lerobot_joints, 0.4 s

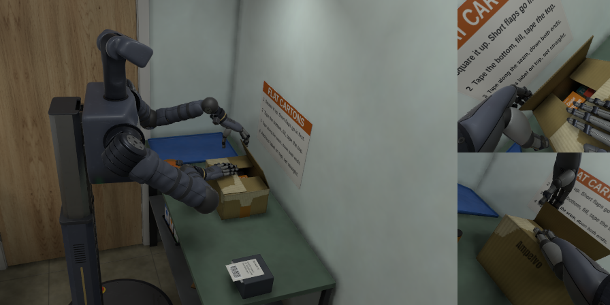R joints 52 -1 -105 86 -16 -66 95, 463 192 74, 41 21 -89, 80 39 46, 30, tips 56 104 74, 27 144 95, 5 154 101, -17 146 97, -40 123 85. L joints 23 44 -17 113 37 -76 22, 550 285 213, 9 -1 -100, -99 12 -9, 85, tips 15 1 124, 21 -100 124, 4 -97 125, -12 -96 121, -27 -92 108. Torso joints 769. Base. Camera 71 -1350 1153, 23 83 -50, 97 -22 8
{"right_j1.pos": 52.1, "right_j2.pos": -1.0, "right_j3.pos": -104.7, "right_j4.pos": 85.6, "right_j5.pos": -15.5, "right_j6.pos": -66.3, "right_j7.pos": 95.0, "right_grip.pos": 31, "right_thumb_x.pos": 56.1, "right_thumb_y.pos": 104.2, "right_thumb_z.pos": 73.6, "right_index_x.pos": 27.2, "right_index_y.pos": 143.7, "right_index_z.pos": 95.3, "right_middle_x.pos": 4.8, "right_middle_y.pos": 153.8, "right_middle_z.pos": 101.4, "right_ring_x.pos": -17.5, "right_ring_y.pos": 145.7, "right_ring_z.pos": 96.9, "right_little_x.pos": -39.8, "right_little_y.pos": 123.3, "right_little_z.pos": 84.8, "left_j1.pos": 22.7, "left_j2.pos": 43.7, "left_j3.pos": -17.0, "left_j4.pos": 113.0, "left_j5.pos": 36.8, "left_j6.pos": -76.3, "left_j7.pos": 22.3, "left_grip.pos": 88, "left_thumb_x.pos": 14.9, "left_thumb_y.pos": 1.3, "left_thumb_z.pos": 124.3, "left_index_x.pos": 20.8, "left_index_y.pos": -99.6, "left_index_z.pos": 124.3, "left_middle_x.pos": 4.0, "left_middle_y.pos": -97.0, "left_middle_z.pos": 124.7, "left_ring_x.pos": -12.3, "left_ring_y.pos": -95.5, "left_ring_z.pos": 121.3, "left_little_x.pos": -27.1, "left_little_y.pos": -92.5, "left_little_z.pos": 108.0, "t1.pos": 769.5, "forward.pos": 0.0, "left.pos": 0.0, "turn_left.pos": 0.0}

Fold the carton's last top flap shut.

{"right_j1.pos": 52.0, "right_j2.pos": -1.5, "right_j3.pos": -104.9, "right_j4.pos": 83.2, "right_j5.pos": -13.2, "right_j6.pos": -64.7, "right_j7.pos": 94.1, "right_grip.pos": 32, "right_thumb_x.pos": 53.8, "right_thumb_y.pos": 102.2, "right_thumb_z.pos": 77.6, "right_index_x.pos": 26.8, "right_index_y.pos": 140.9, "right_index_z.pos": 100.1, "right_middle_x.pos": 4.9, "right_middle_y.pos": 153.7, "right_middle_z.pos": 101.6, "right_ring_x.pos": -17.5, "right_ring_y.pos": 149.7, "right_ring_z.pos": 89.2, "right_little_x.pos": -38.8, "right_little_y.pos": 121.1, "right_little_z.pos": 87.5, "left_j1.pos": 12.9, "left_j2.pos": 44.5, "left_j3.pos": -15.3, "left_j4.pos": 115.5, "left_j5.pos": 32.5, "left_j6.pos": -67.6, "left_j7.pos": 23.4, "left_grip.pos": 81, "left_thumb_x.pos": 15.1, "left_thumb_y.pos": 1.0, "left_thumb_z.pos": 123.7, "left_index_x.pos": 21.5, "left_index_y.pos": -90.6, "left_index_z.pos": 125.3, "left_middle_x.pos": 4.0, "left_middle_y.pos": -93.8, "left_middle_z.pos": 125.7, "left_ring_x.pos": -12.3, "left_ring_y.pos": -95.9, "left_ring_z.pos": 121.6, "left_little_x.pos": -28.0, "left_little_y.pos": -95.8, "left_little_z.pos": 106.3, "t1.pos": 768.3, "forward.pos": -0.1, "left.pos": 0.0, "turn_left.pos": 0.0}
